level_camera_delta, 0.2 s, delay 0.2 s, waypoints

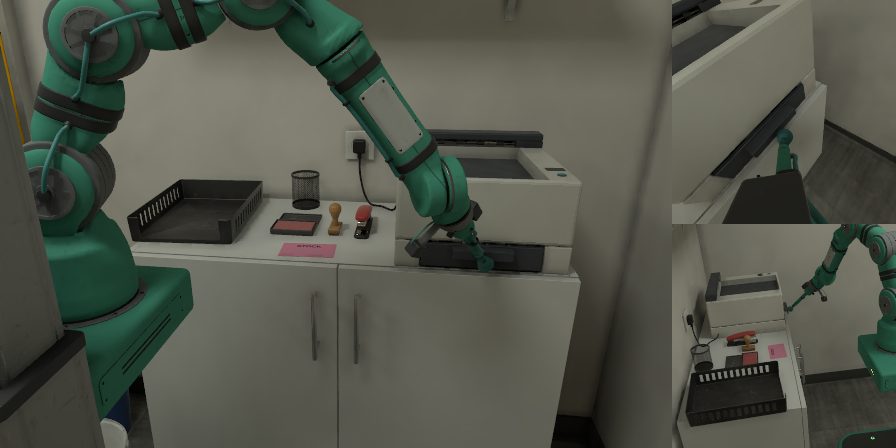R 300 434 925, 47 70 54, 66 13 -74, 40. Camera 1266, 0 35 94, 100 0 0

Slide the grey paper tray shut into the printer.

R501500507499500499500
